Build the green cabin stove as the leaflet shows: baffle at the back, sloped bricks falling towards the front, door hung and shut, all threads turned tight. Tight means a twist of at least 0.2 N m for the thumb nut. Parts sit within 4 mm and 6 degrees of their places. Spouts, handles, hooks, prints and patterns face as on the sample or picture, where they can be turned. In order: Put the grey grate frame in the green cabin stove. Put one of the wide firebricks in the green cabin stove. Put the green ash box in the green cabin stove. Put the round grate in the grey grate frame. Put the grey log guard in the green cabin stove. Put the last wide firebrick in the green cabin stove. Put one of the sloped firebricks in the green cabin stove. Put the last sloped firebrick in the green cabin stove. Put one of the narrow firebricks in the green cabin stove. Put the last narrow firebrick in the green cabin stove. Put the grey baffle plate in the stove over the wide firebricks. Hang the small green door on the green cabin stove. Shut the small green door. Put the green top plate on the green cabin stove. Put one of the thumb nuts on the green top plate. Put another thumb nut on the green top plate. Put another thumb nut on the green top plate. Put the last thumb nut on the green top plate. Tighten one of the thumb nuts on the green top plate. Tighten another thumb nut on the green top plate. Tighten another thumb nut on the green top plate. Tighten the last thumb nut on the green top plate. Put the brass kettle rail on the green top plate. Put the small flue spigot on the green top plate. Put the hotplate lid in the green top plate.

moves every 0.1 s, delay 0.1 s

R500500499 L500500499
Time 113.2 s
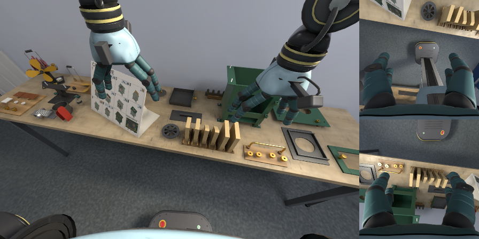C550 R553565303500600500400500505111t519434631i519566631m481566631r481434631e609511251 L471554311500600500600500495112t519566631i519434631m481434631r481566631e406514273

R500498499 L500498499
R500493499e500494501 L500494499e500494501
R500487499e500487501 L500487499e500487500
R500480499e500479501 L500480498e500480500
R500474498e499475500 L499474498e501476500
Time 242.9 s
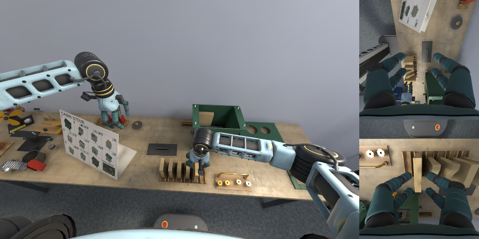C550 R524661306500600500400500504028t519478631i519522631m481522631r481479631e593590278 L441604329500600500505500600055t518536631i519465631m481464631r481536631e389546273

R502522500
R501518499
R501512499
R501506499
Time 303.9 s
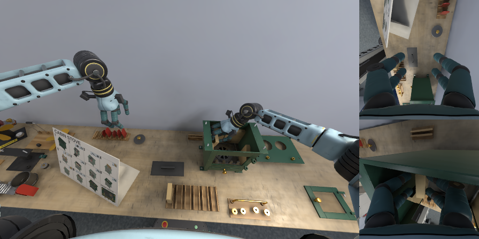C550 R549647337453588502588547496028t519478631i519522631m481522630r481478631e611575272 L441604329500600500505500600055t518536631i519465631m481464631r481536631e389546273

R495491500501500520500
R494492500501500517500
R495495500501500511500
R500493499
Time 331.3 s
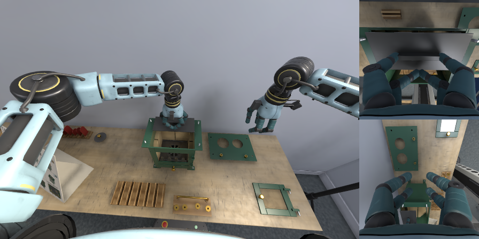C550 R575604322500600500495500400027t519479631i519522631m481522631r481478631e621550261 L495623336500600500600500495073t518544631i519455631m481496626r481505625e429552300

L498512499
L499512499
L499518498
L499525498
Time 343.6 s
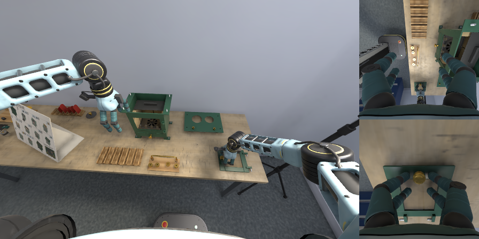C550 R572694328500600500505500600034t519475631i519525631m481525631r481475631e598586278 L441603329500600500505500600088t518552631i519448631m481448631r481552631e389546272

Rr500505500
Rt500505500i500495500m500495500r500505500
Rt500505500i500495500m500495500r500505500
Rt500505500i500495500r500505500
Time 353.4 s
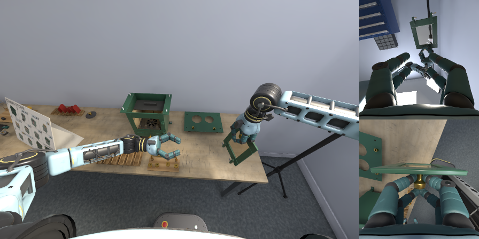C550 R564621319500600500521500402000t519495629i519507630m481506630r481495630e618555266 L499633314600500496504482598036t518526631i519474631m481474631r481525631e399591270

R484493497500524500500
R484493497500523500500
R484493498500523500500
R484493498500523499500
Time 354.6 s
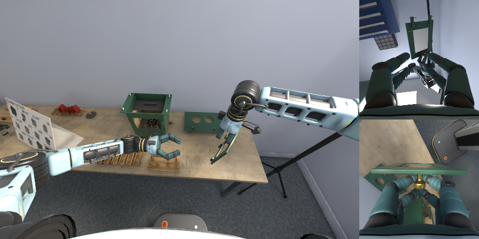C550 R548619318500600500440500420000t519495629i519507630m481506630r481495630e611554275 L499634314600500496504482598036t518526631i519474631m481474631r481525631e399591270

R484493498500524500500
R484493497499524500500
R485493497499524500500
R485493497499523500500
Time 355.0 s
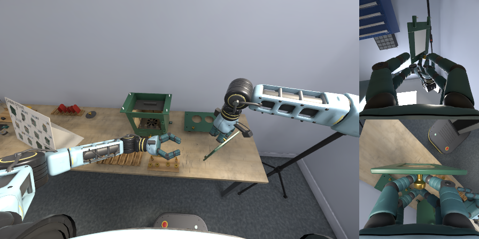C550 R543617318500600500420500440000t519495629i519507630m481506630r481495630e608552278 L499633314600500496504482598036t518526631i519474631m481474631r481525631e399591270

R484493498500523500500
R484493498500523500500
R484493498500524499500
R485493497500524500500
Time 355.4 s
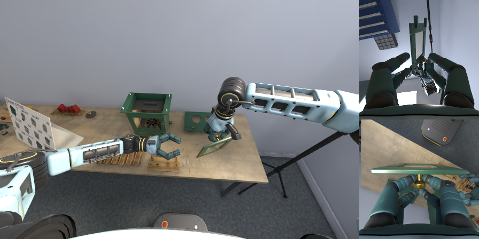C550 R537616318500600500406500465000t519495629i519507630m481506630r481495630e604552281 L499633314600500496504482598036t518526631i519474631m481474631r481525631e399591270

R485493497499523500500
R486494497499521500500
R488494498499518500500i501490495
R491495498500514500500i501490495
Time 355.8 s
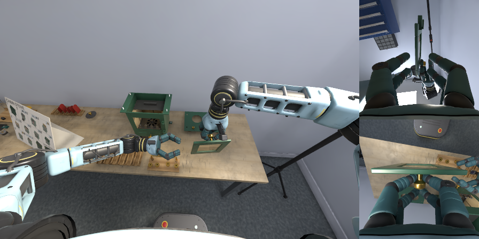C550 R533615317500600500401500489000t519495629i519507630m481506630r481495630e601552284 L499633314600500496504482598036t518526631i519474631m481474631r481525631e399591270

Ri501490495
R498496498i501491495
R500496498499501500500i501491495
Ri501491496
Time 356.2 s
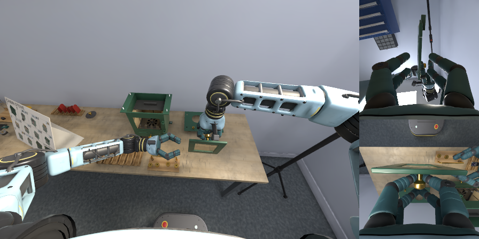C550 R530614317500600500400500504000t519495629i519507630m481506630r481495630e599552285 L499633314600500496504482598036t518526631i519474631m481474631r481525631e399591270

Ri501490496
Ri501490496
Ri501490495
Ri501490495
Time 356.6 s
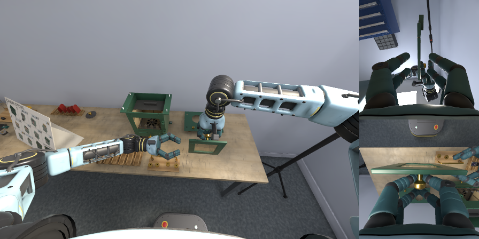C550 R530614317500600499400500505000t519495629i519508630m481506630r481495630e599552285 L499633314600500496504482598036t518526631i519474631m481474631r481525631e399591270

Ri501490495
Ri501490495
Ri501490495
Ri501490495
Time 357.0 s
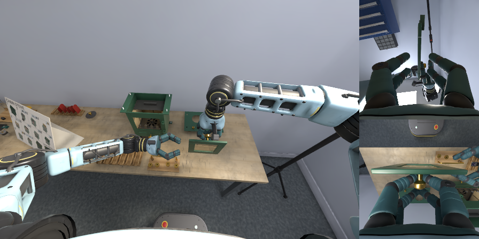C550 R530614317500600499400500505000t519495629i519507630m481506630r481495630e599552285 L499633314600500496504482598036t518526631i519474631m481474631r481525631e399591270

Ri501490495
Ri501490496
R501496498i501490496
Rt499509495i501490495 L501499498
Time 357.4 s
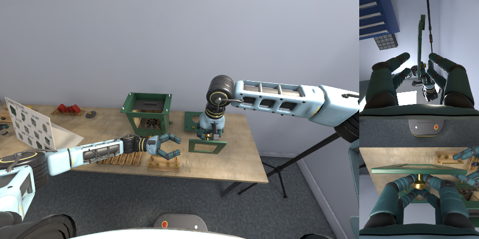C550 R530614317500600500400500505000t519495629i519507630m481506630r481495630e599552285 L499633314600500496504482598036t518526631i519474631m481474631r481525631e399591270

Ri501490495
Ri501490495
Ri501490495
Ri501490495
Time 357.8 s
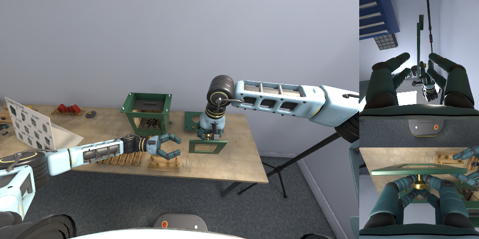C550 R530614317500600500400500505000t518495629i519507630m481506630r481495630e599552285 L500633314600500496504482598036t518526631i519474631m481474631r481525631e399591270

Ri501490495
L507499499
L519497498500501499500
L527497497
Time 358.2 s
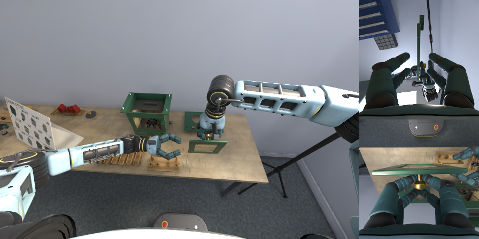C550 R530614317500600499400500505000t518495629i519507630m481506630r481495630e599552285 L500633314600500496504482598036t518526631i519474631m481474631r481525631e399591271

L528497497
L525498497
L523498497
L517499497
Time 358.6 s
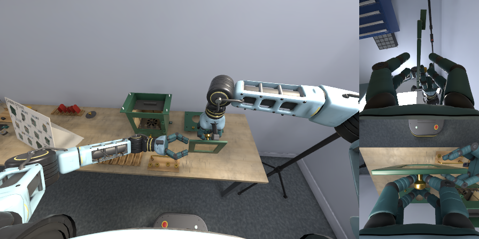C550 R530614317500600499400500505000t518495629i519507630m481506630r481495630e599552285 L508632314600499495505482598036t518526631i519474631m481474631r481525631e404594273

L510499497
hold
hold
hold
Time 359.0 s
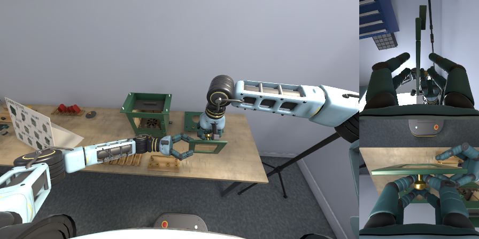C550 R530614317500600499400500505000t518495629i519507630m481506630r481495630e599552285 L513632313600499495505482598036t518526631i519474631m481474631r481525631e406595274

Lt500496500i500506500m500505500r500495500
hold
Lt500496500m500505500r500495500
Lt500496500i500506500m500505500r500495500
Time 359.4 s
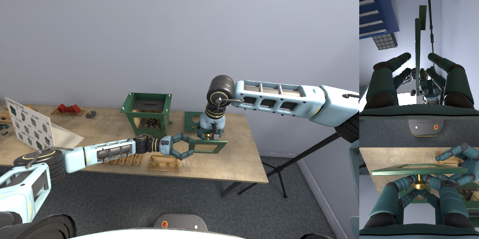C550 R530614317500600499400500505000t518495629i519507630m481506630r481495630e599552285 L514632313600499495505482598030t518524631i519478631m481477631r481523631e406595274

Lt500496500i500506500m500505500r500495500
Lt500496500i500506500m500505500r500495500
Lt500496500i500506500m500505500r500495500
Lt500496500i500506500m500505500r500495500
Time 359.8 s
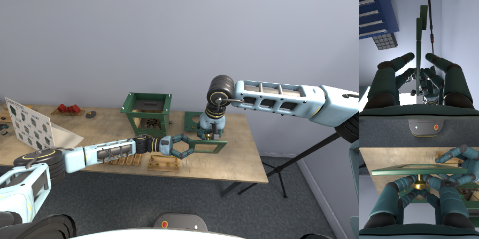C550 R530614317500600499400500505000t518495629i519507630m481506630r481495630e599552285 L513632313600499495505482598019t518519631i519484631m481482631r481517631e406595274

Lt500496500i500506500m500505500r500495500
Lt500496501i500506500m500505500r500495500
Lt500496501i500506500m500505500r500495500
Lt500495500i500501500m500505500r500495500
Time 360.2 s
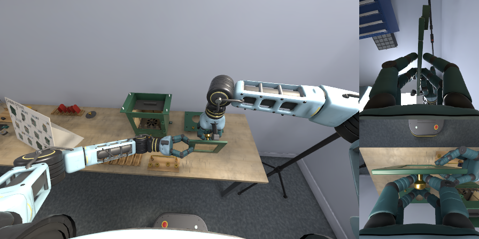C550 R530614317500600499400500505000t518495629i519507630m481506630r481495630e599552285 L513632313600499495505482598008t518514631i519490632m481488631r481512631e406595274

Lt500498500i500502499m500501500r500498500
Lt500489495i500519490m500517492r500482491
Lt500479488i500535477m500532479r500468479
Lt500472482i500542465m500540468r500459467
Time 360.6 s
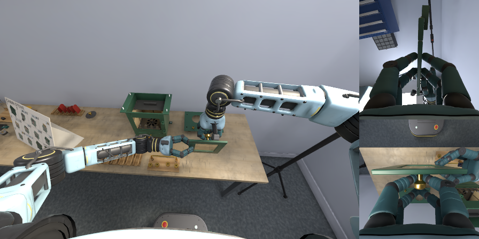C550 R530614317500600499400500505000t518495629i519507630m481506630r481495630e599552285 L513632313600499495505482598005t518512632i519490632m481489632r481511632e406595274

Rt501509495i499490495 L500499498499500500500i500541466r500461468
Ri499490495 L500499495494500500500t500474483m500538469
Ri499490495 L499498492489500501500e499495502
Ri499490495 L499498490486500501500r500462469e497494501
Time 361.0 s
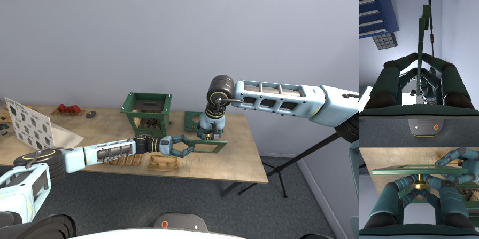C550 R530614317500600500400500505000t519496629i519508630m481506630r481495630e599552285 L514632313600499495505484599001t518510630i519493631m481491631r481508631e406595274

Ri499490495 L499498490487500501500
R500497498i499491496 L499499493491500500500
Ri499490495 L500499496
Ri499490495
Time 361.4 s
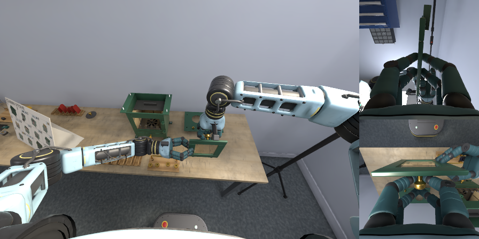C550 R530615317500600499400500505000t519496629i519507630m481506630r481495630e599552285 L513632310600499495505499600001t518510630i519493631m481491631r481508631e405594274

Ri499490495
Ri499490495
Ri499490495
R500500498501500500500t500504498i499495498m500492497r500508497
Rt500501500i500501500m500499500r500499500
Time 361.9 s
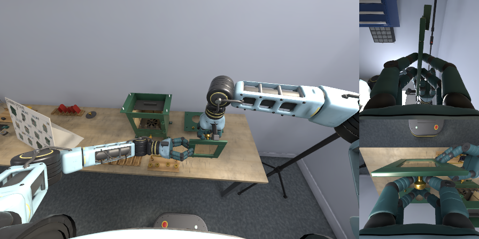C550 R530615317500600499400500505000t519496629i519507630m481506630r481495630e599552285 L513632310600499495505500600001t518510630i519493631m481491631r481508631e405594274

R500499498t500498500i500502500m500502500r500498500
Rt500496500i500504500m500504500r500496500
Rt500489500i500510500m500511500r500489500 Lt500475485i500539468
Rt500478500i500521500m500519500r500480500
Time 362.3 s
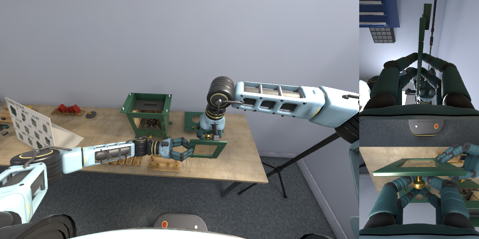C550 R530615317500600500400500504004t519490630i519511631m481509631r481492631e599552285 L513633310600500495505500600001t518510630i519493631m481491631r481509631e405594274

Rt500477499i500516500m500517500
Rt500487500m500512500
Rt500498501
Rt500503501
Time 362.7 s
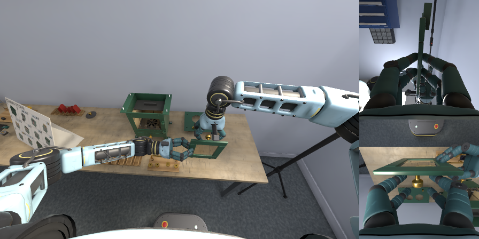C550 R530615317500600500400500505042t519469630i519527631m481525631r481474631e599552285 L513633310600501495505500600001t518510630i519493631m481491631r481509631e405593274

R500495498
R500487498r500499500
R501479498
R504474498
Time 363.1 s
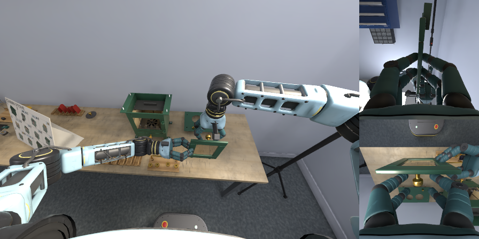C550 R530612317500600500400500505040t519472631i519528631m481528631r481472631e599551285 L513633310600501495505500600001t518510630i519493631m481491631r481509631e404593274

R511471498
R520468497
R524468497 L499496499500501501500
R523472497 L497494502501504505500
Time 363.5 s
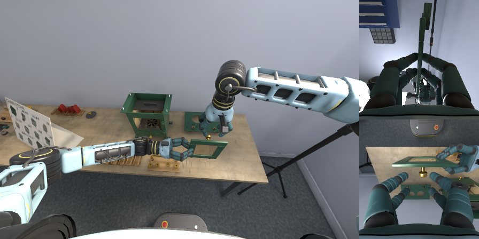C550 R533604317500600500400500505040t519472631i519528631m481528631r481472631e602548282 L513633310600501495505500600001t518510630i519493631m481491631r481509631e405593274

R517480497 L494491505502507510500
R509489498 L492488508503510513500
L490487510504511515500
L489486511505512516500
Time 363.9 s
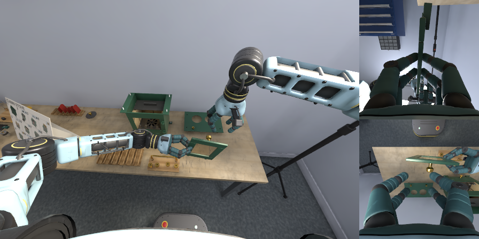C550 R540596317500600500400500505040t519472631i519528631m481528631r481472631e606545279 L511631312598515486514499599001t518510630i519493631m481491631r481509631e403587279

L489486511505513516500
L490487510506514516500m500539468r500461468
L490488510506514516500
L491488510507514515500
